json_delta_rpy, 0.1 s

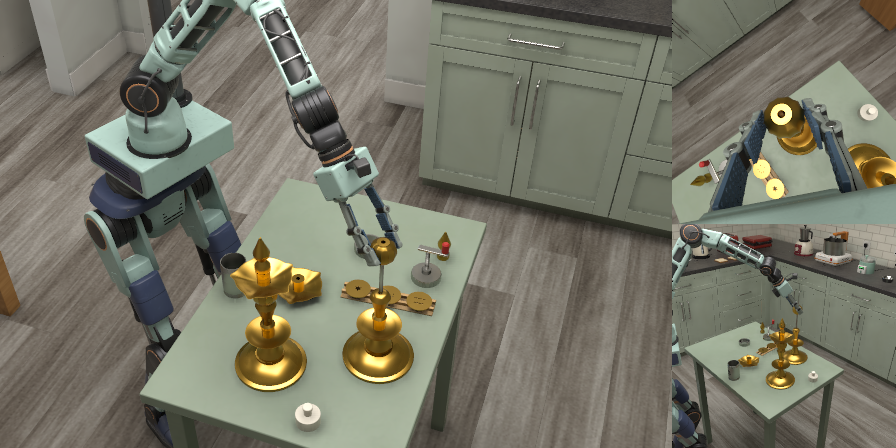R 696 -1 1106, 57 1 -82, -1 -100 -1, 52. Base. Camera 1396 -890 2132, -51 56 -65, 74 67 -1

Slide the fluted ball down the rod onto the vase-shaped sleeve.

{"arm": {"position": {"x": 0.2, "y": 0.0, "z": -12.2}, "grip": 0.31}}
